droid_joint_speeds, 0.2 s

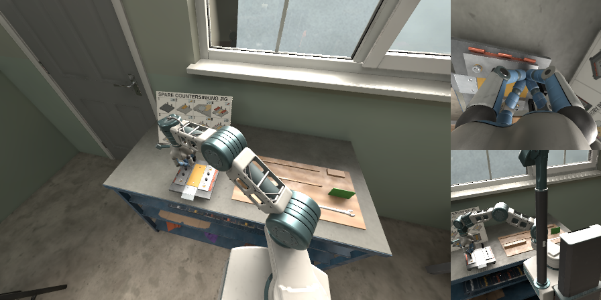R joints -15 -51 54 58 18 67 82, 474 489 63, 11 -4 -99, 84 -53 12, 5, tips 0 -12 158, 13 0 158, 0 12 157, -12 0 158. Torso joints 578. Base. Camera 16 182 729, 65 16 -74, 24 -97 0

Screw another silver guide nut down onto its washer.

[0.08, -0.09, 0.03, -0.05, -0.01, 0.00, 2.08, 1.00, 0.000, 0.000, 0.000, -0.006, 0.000, -0.002, 0.000, 0.000, 0.000, 0.005, 0.000, -0.005, -0.001, 0.000, 0.000, 0.00]
